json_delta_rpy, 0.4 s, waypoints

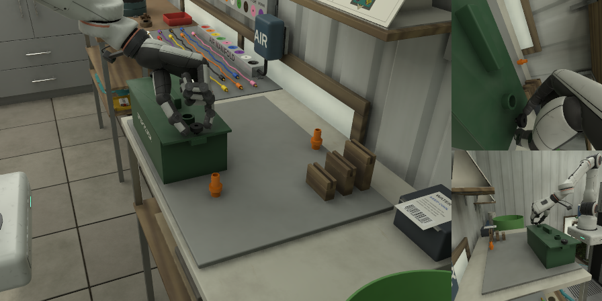R 553 52 162, 10 -57 -81, 99 13 3, 17, tips 21 40 176, 22 93 177, 9 63 95, -14 57 83, -31 58 75. Base. Camera 321 -763 612, 30 80 -52, 94 -35 0

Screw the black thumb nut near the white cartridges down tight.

{"arm": {"position": {"x": 0.0, "y": -2.0, "z": -1.5}, "rotation": {"roll": 11.8, "pitch": 2.4, "yaw": 0.8}, "grip": 0.15, "thumb": {"thumb_x": 1.0, "thumb_y": -1.8, "thumb_z": 0.0}, "index": {"index_x": -0.1, "index_y": 0.9, "index_z": -0.1}, "middle": {"middle_x": -1.0, "middle_y": -0.6, "middle_z": 5.8}, "ring": {"ring_x": 0.0, "ring_y": -0.1, "ring_z": 7.6}, "little": {"little_x": 0.4, "little_y": -1.7, "little_z": 7.8}}, "base": {"forward": -0.1, "left": 0.0, "turn_left": 0.0}}
